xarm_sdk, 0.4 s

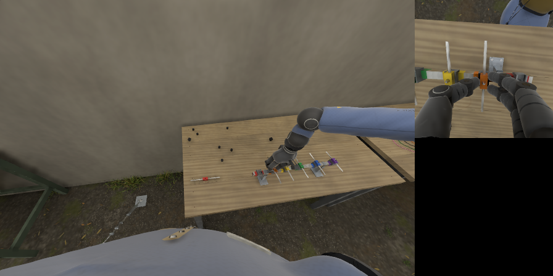R 560 -312 122, 0 0 -100, -29 96 0, 15, tips 0 -20 176, 15 18 178, -15 18 178. Base. Camera 132 4 833, 63 10 -77, 16 -99 -1
arm.set_servo_cartesian([559.5, -312.4, 122.0, -179.9, 0.1, -163.2])
arm.set_gripper_position(84)
arm.move_thumb(0.0, -19.6, 176.3)
arm.move_index(15.2, 17.7, 178.1)
arm.move_middle(-15.2, 18.1, 178.0)
base.move(0.0, 0.0, 0.0)

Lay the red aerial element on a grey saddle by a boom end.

arm.set_servo_cartesian([559.3, -311.8, 124.2, -179.9, 0.1, -163.2])
arm.set_gripper_position(133)
arm.move_thumb(0.0, -24.8, 176.3)
arm.move_index(15.2, 23.6, 178.1)
arm.move_middle(-15.2, 22.9, 178.1)
